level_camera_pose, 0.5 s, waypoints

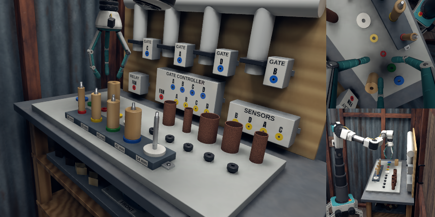R -174 190 878, 0 100 -1, -97 0 23, 62, tips 0 -37 200, 32 19 199, -32 18 199. Base. Camera 1196, 2 32 95, 100 -7 0
R456547469500600499403500523062t500500500i500500500m500500500 B500500500

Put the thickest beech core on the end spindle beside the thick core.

R457554497500600500403500523062
